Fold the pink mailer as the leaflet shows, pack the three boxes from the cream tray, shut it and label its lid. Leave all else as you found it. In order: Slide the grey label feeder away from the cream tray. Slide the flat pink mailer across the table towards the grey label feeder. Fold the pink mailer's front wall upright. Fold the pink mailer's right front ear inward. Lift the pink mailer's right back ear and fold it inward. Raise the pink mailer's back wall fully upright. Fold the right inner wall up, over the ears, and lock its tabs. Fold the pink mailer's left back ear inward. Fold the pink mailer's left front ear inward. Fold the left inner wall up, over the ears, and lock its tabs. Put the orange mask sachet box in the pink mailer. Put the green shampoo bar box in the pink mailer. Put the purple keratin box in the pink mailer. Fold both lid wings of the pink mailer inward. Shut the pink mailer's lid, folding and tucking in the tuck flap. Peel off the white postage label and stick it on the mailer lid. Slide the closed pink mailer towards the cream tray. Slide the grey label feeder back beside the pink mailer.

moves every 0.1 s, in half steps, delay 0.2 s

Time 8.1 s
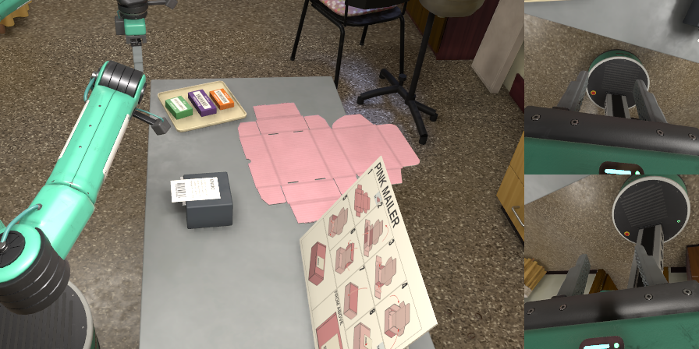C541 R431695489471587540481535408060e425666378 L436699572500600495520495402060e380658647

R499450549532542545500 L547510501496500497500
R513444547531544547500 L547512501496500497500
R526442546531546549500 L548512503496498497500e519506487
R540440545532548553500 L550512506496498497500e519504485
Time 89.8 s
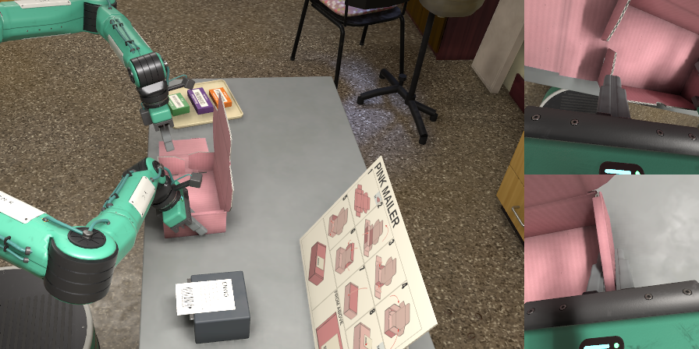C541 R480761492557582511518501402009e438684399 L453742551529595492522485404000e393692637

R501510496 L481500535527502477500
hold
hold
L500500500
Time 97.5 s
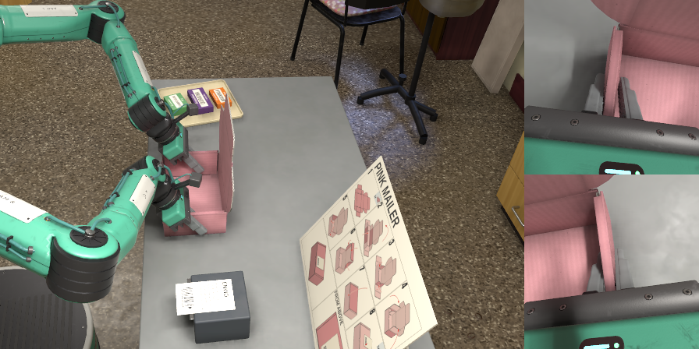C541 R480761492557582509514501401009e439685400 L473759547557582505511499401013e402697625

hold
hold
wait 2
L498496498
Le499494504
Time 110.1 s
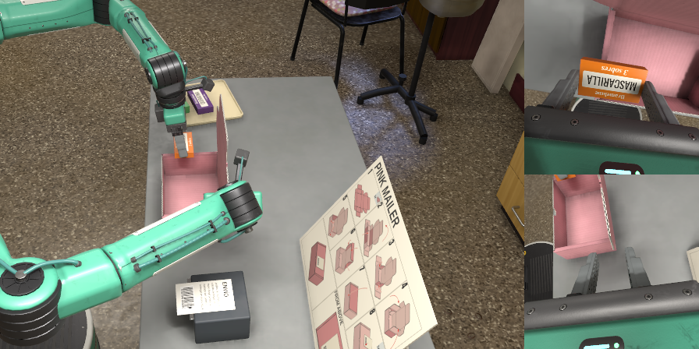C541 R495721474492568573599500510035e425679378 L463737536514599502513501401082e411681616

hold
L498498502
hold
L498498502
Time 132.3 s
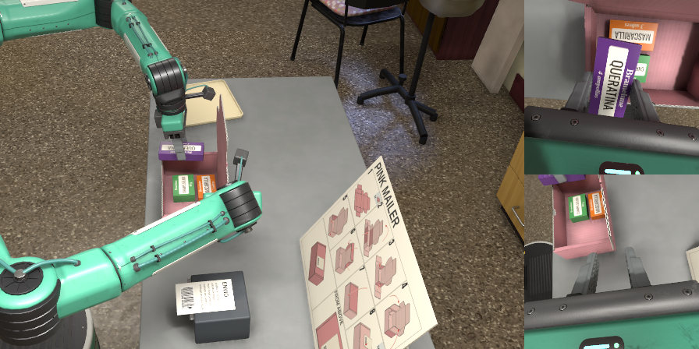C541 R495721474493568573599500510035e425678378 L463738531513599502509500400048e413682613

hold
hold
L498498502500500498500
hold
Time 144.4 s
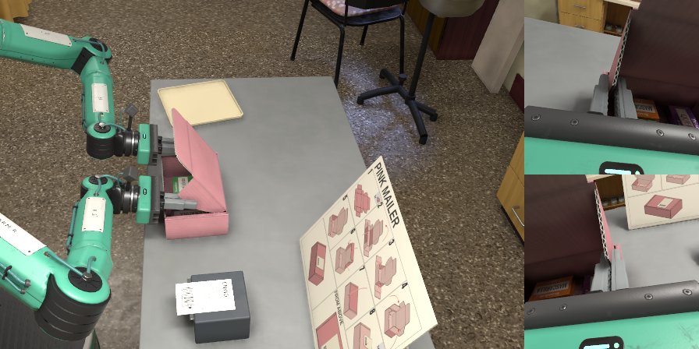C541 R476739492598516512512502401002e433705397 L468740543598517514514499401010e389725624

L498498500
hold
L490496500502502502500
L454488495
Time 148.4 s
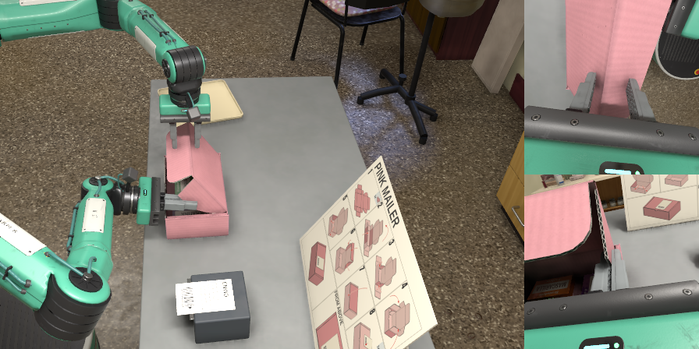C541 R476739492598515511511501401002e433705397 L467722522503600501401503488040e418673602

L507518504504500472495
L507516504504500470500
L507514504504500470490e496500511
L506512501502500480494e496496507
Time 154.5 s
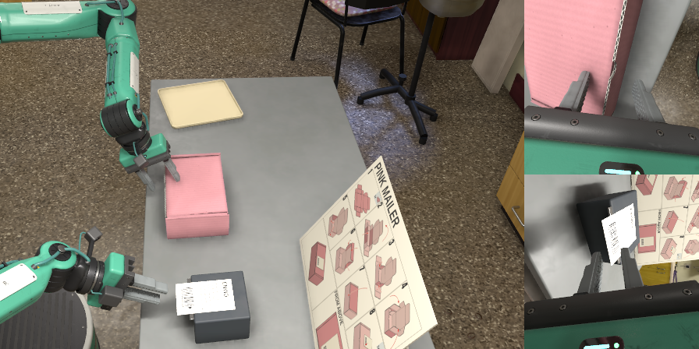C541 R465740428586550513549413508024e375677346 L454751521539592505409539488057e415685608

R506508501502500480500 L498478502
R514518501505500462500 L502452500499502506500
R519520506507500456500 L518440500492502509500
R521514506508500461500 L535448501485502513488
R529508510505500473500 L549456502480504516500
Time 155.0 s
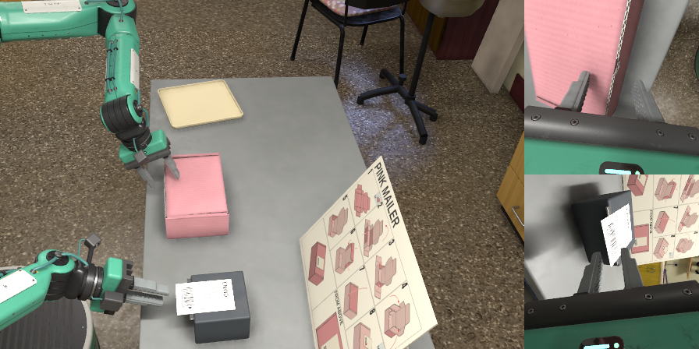C541 R467742428593534514534406506024e381678348 L454745520536593504408537489056e415682609

R533502511503500486500 L557460499478504518484
R523498507499500494500 L560462498476506518500
R508496502498500498475 L560462498474506519485
L559462500476504520500
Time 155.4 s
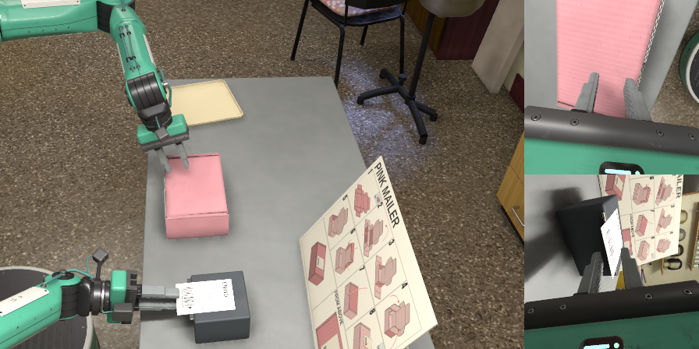C541 R474744429597518515517402503024e389681352 L467735520523597487403521487030e414682610

R496494501 L555464499478504518485
R494486501 L535476499486502509500
R490476500 L512490500493502503500
R476460499
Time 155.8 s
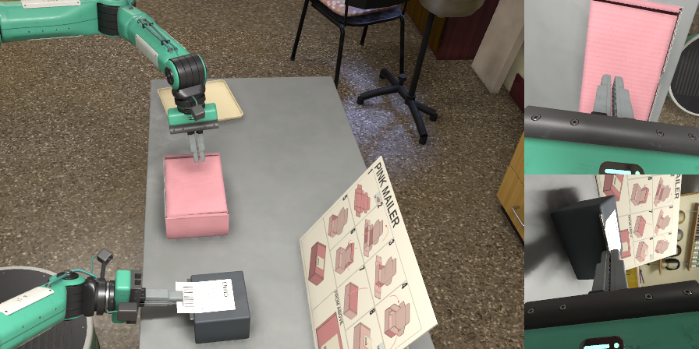C541 R474743429597518515517402503000e389680351 L478729519510596472401507487000e415683607

R467450500
R474454517
R488466540500500498500
R504482572501500496500
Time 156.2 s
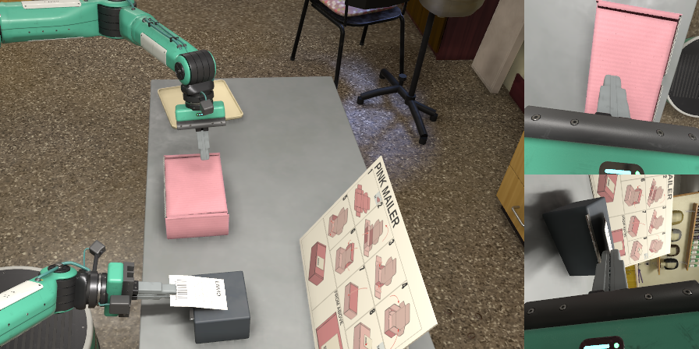C541 R469736429597518515517402503000e382679349 L478729519510595471401507488000e415683607

R516492595501502496500
R518498605501502496500
R514500603501502496500
R506500601501502496500
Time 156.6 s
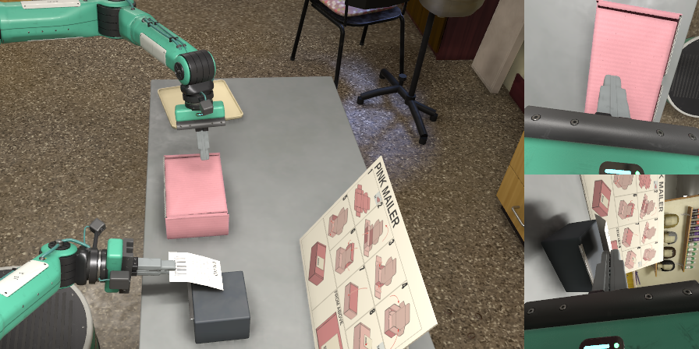C541 R471733448598515514515401502000e402683359 L479729519510595472401507488000e415683607

R500498602
R493500607498502498500e591534596
R489502608e585534607
R484502611e576536611
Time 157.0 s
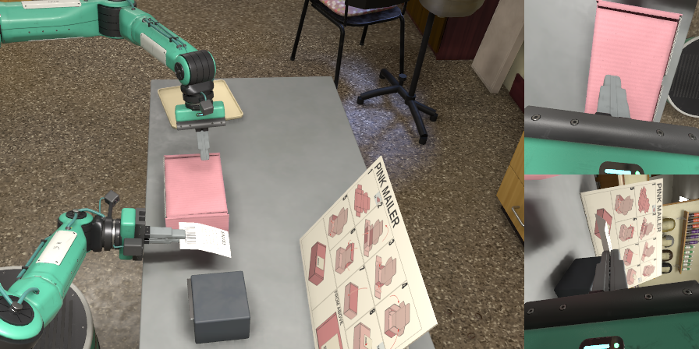C541 R472733466598513513513401502000e422690377 L478729519510595472401507488000e415683607

R478504610e563540613
R476502609e553540613
R475502607e543538613
R475502607e535536613
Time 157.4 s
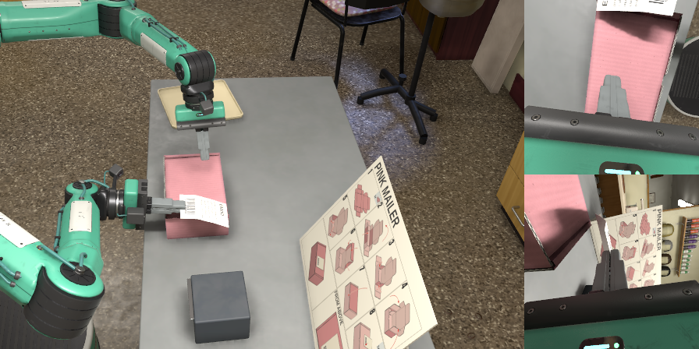C541 R469734489598513512513401502000e436698400 L478729519510595472401507488000e415683607

R476502599e526530607
R484502562
R491500523
hold
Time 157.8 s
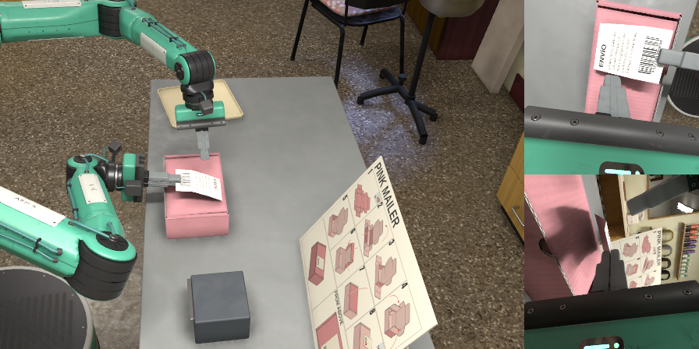C541 R465735511598513512512401502000e441704421 L478729520510595471401507488000e415683607

hold
hold
L498498502
hold
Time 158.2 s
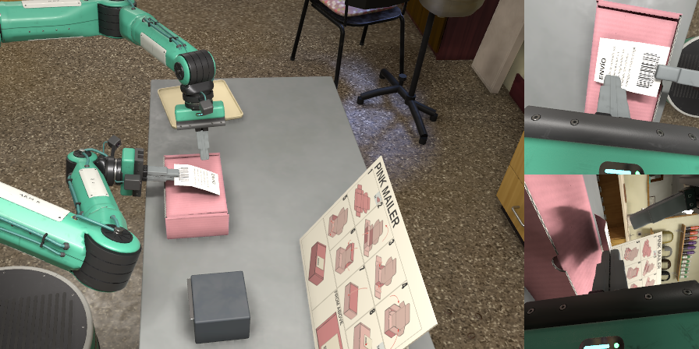C541 R464735511598513512513401502000e441705421 L478729519510595472401507488000e415683607

L496496501
hold
hold
hold
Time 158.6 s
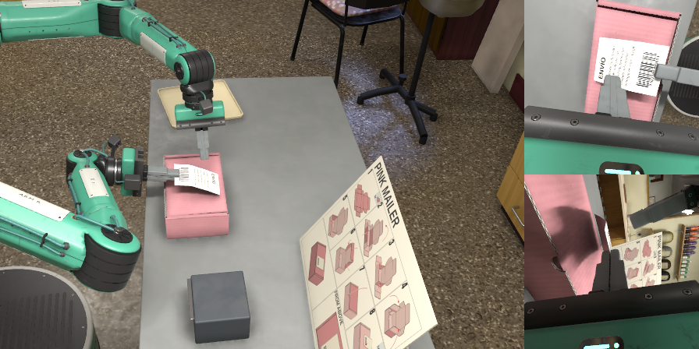C541 R464735512598513512513401502000e441705421 L478729520510595472401507488000e415683608

R495508497500498500500 L504524489510498502500
R493516495 L511550478518496502500
R491524492500498498500 L514560470520498502500
R491526494500498498500 L513554476518498502500
R488528498500498500500 L507548485512498500500
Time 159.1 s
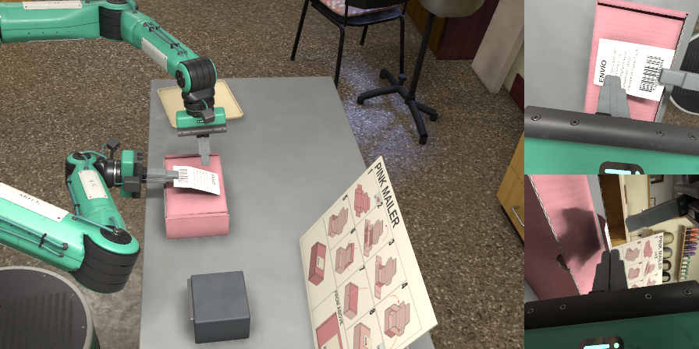C541 R464737511598513513512401502000e441706420 L480735517509597479401507487000e418684600

R490524500 L502542492506498499500
R492516500 L498536498
L500528502
L498516502500500500500
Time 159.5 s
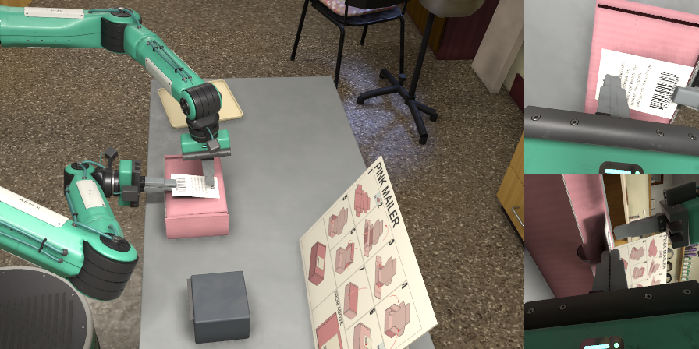C541 R462743510598512514512401502000e439709420 L481746513509599487401507486000e419688594

R498496500500500500513 L498514502
R498492500
R494486501
R474486497
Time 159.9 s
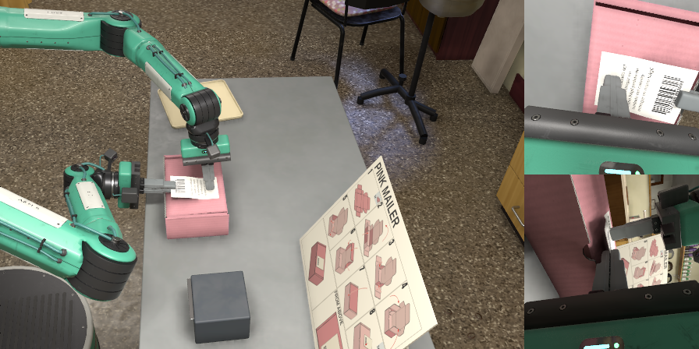C541 R462743510598512515512401502013e439709420 L481747514509599487401507486000e419688594

R452488495e505510507 L498508502
R442484493500496502500 L498490502e502496502
R444474493500492502500e498510491 L494470501500500500512
R442448493499482506500 L474464497
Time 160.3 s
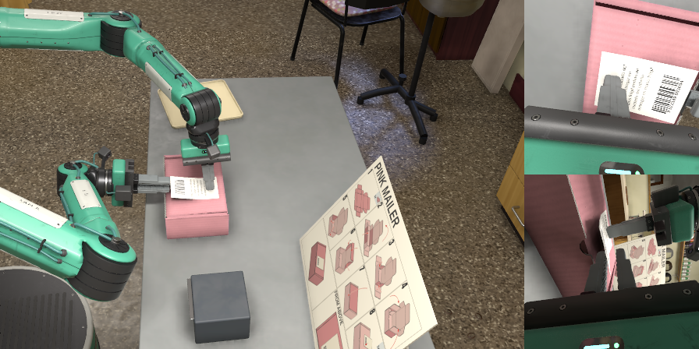C541 R456741509598513515512401502013e440710420 L481747514509599487401507486000e420689594

R442434493498474508500 L449476492500500500526
R464450497499480506500 L436490491
R488480500500492502500 L438500494
L460514498
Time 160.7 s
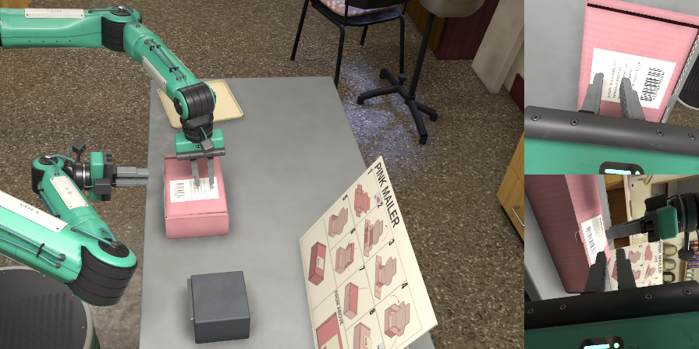C541 R444730508594518529517402505013e440706414 L473742512509599488401507486026e419686598

R500498502 L480524498
L492530498
L494528499500500500503
L498516502
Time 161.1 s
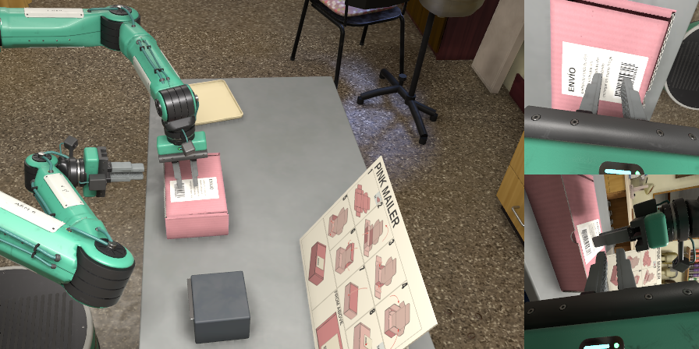C541 R444730508594518530517402505013e440706414 L468746512509599487401507486026e418689599

hold
hold
hold
hold
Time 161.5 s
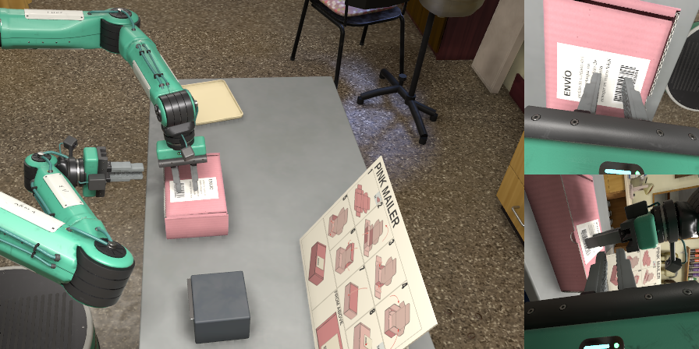C541 R444730508594518530517402505013e440706414 L468747512509599487401507486029e418689599

R520498461497500516505 L497484514498502508513
R542496421494500531510e466434373 L500464533497502514526e497482516
R549492398494500540500e447412347 L504464560498500510500e484480540
R545492399494500540504e431412356 L502484582499498504507e477492555
R544492403494502540500e419418366 L501506578
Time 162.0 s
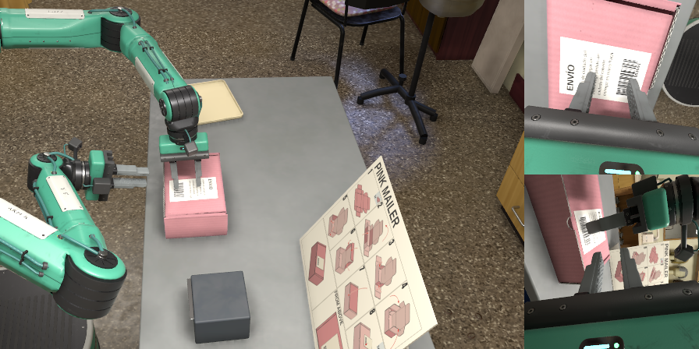C541 R450729497590532529531405508023e434695393 L468743516503599486401501487055e416687604

R548492403494502540505e411424384 L501518555500500500500
R548494403494502542500 L500528529
R546494401494500542504 L501530515
R544496401494500540500 L506520522
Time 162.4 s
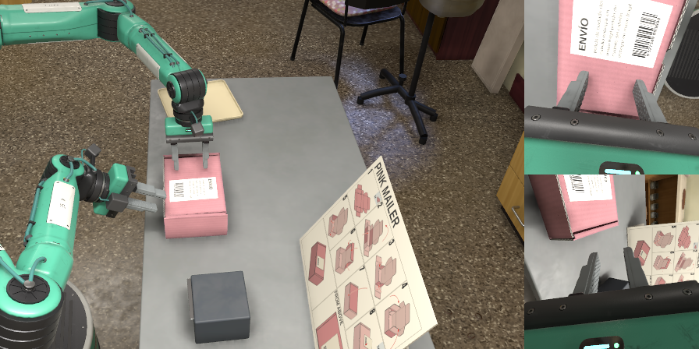C541 R460728476578557526557418511032e415679368 L469745530502599486401500486060e412689612

R542498402494502540504 L513510539
R543504405494502540500 L523510560
R545506407494500540500 L528510573
R543508405494500542500e482486490 L532510584
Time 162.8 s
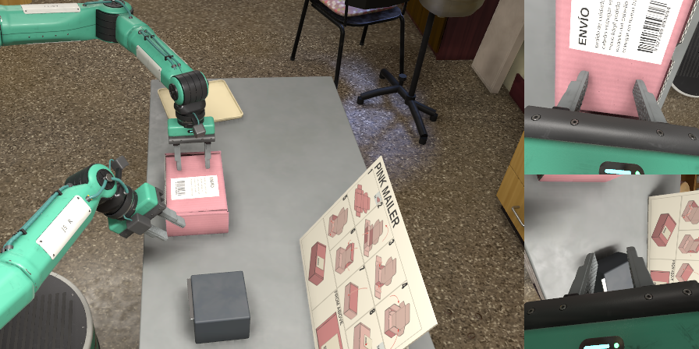C541 R470728455558578523578438513040e401674357 L471747535503599486401501487060e410690615

R541508404494500542505 L532510586e487496522
R541508404494502540500 L533510590
R541508404494502540503 L533510590
R541508404492500539500 L533510590
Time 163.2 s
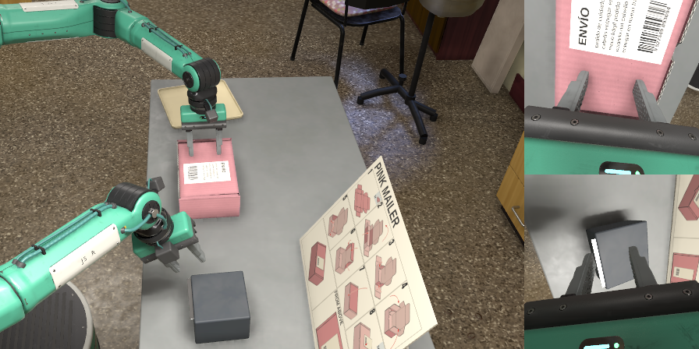C541 R480729434533592519592464515045e398671356 L478747551503599486401501487060e407688621

R543510409493500537500 L533510590
R536526422494500531500 L532510586
R530546441495500524500 L529510579
R521574465 L523510568
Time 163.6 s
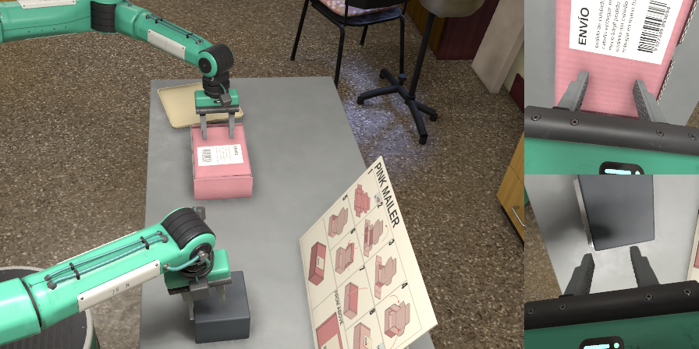C541 R489732414506599515598492515048e405671361 L485747568503599486401501487060e404689625

R513588486497502504503e525520519 L516510552e503496496
R503562496 L508510532
R500522502
hold
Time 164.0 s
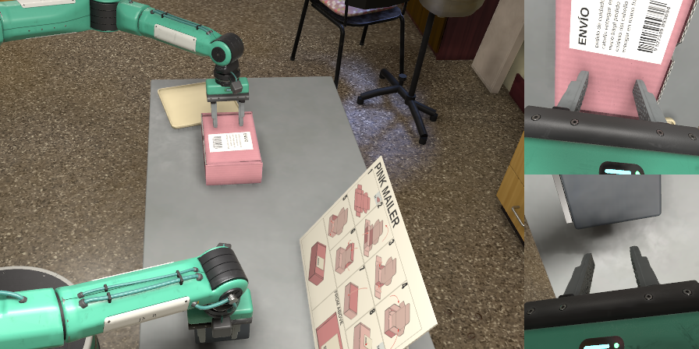C541 R493748407497599514599500515051e410675364 L490747580503599486401501487060e404687626

hold
hold
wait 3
R499498504
hold
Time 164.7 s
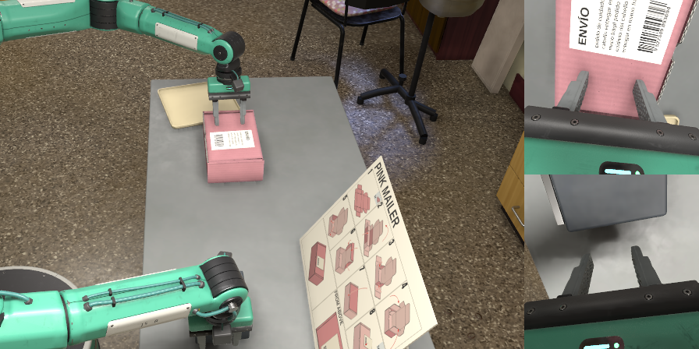C541 R493749407498599513599500515051e410675364 L491747580503599486401502487060e404687626

hold
hold
R497526514500498500500 L495478505
R495552527 L493446505500500502504
R492550539 L487416506495500497500
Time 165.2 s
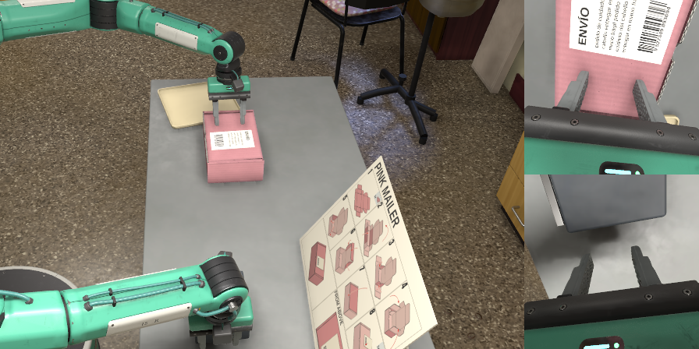C541 R493749407498599513599500515051e411675364 L491747580503599486401501487060e404687626

R491526543 L474408507491500494506
R489508557 L465400513488500489500e467468542
R486500569 L464404515488500489500e463468544
R484498589e533500529 L475438511491500492500
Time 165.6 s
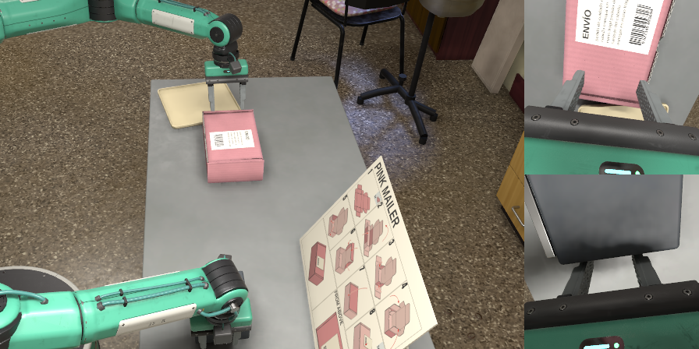C541 R492758415498599513599500515051e414677367 L488731582506598482401504487070e398681633

R485498597e536496534
R484496603502498500500 L500496502
R482500600
R480496600
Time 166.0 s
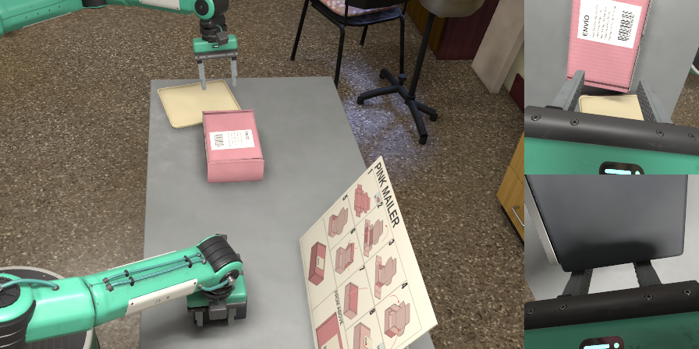C541 R490759434498599513599500515051e419677372 L484720583510597478401507486070e395677637

R482496602e542502547
R482496602e541498549
R482496602e546500558
R482496602
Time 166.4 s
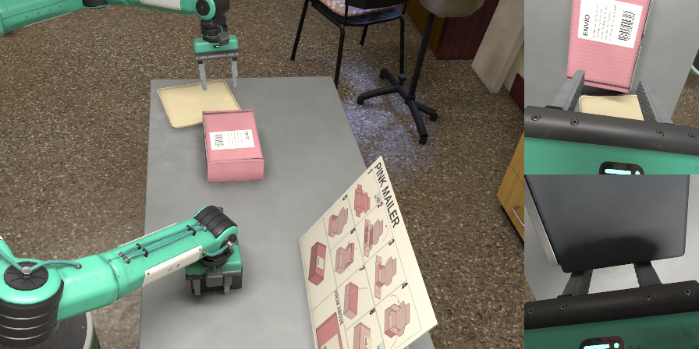C541 R486759453498599513599500515051e427677381 L484720583510597478401507486070e395677637

R482496600
R480496600
R482494600e538502565
R482494598502498500500e536502566
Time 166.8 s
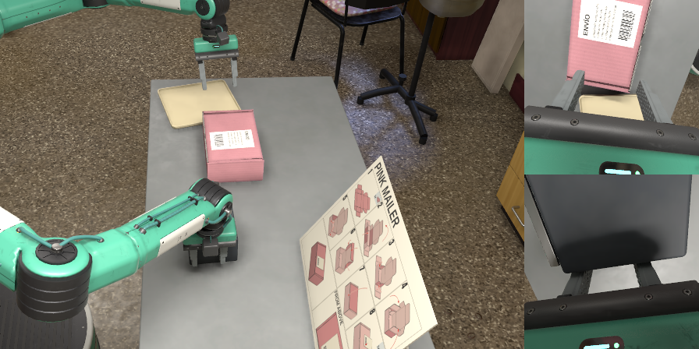C541 R484759470498599513599500515051e435678391 L484720584510597478401507486070e395677637

R484496593e533502568
R485496577
R486498560
R491498535
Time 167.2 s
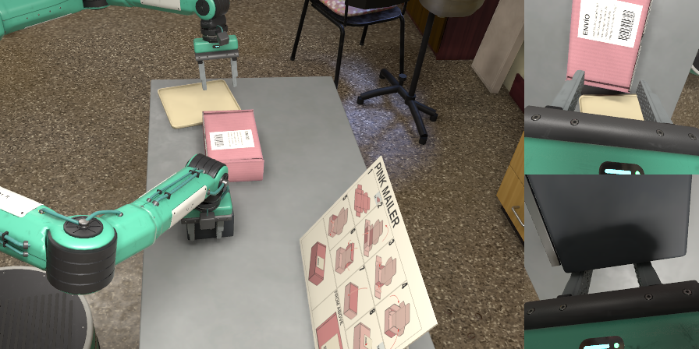C541 R481759489498599513599500516051e441677404 L484720584510597477401507486070e395677637

hold
hold
hold
R500484478502500500503
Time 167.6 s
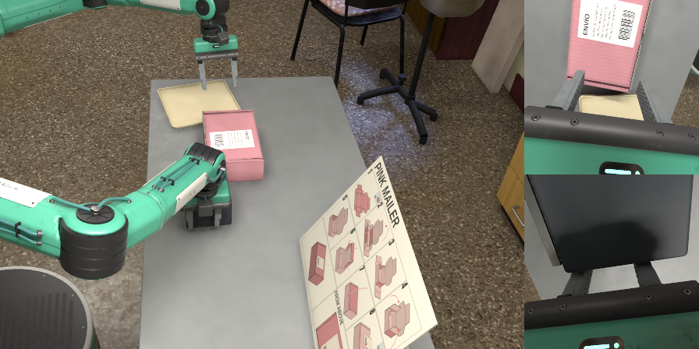C541 R480759494498599513599500516051e442678407 L484721584510597477401507486070e395677637

R503470454502500500508
R499448445500500500500
R489432451500500500505
R486418456e478460459
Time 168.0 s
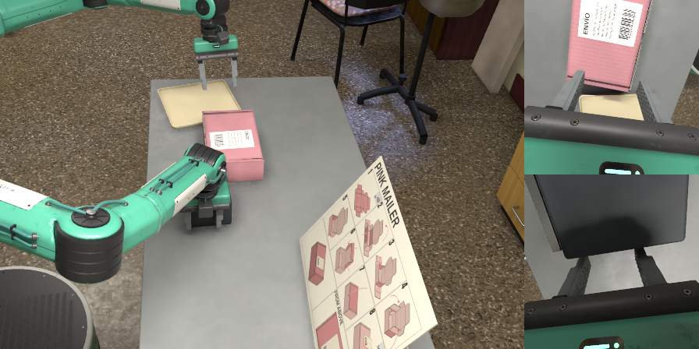C541 R480755489498599513599500516059e439676400 L484721584510597477401507486070e395677637

R484414460500500500506e478458465
R483410460e476460465
R483416462
R489444475
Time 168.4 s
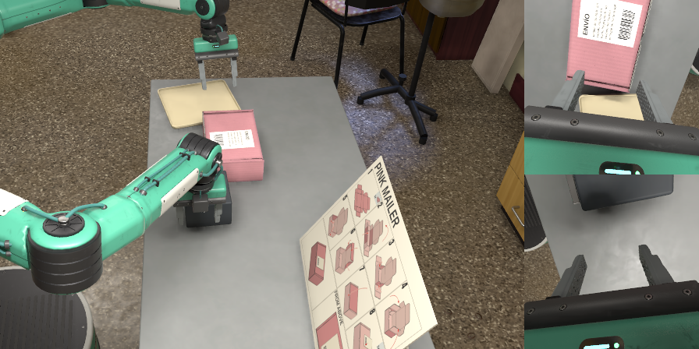C541 R478738480498599514599500516070e434667390 L484721584510597477401507486070e395677637

hold
hold
hold
hold
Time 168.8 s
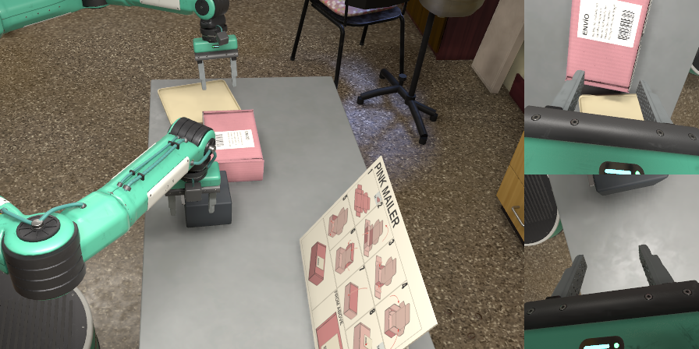C541 R476729475498599514599500516070e431665387 L484721584510597477401507486070e395677637

hold
R496498497
hold
hold
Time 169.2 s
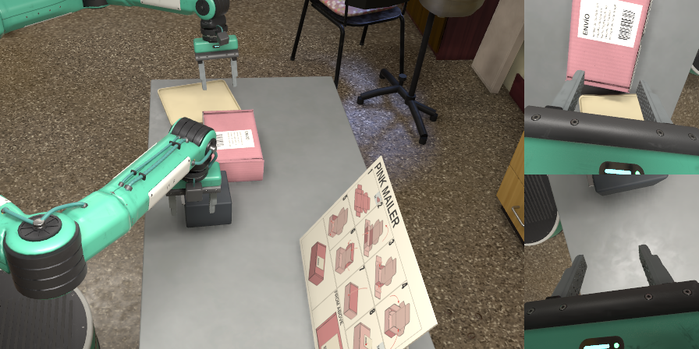C541 R476729476498599513599500516070e431665387 L484721584510597477401507486070e395677637

hold
hold
hold
hold
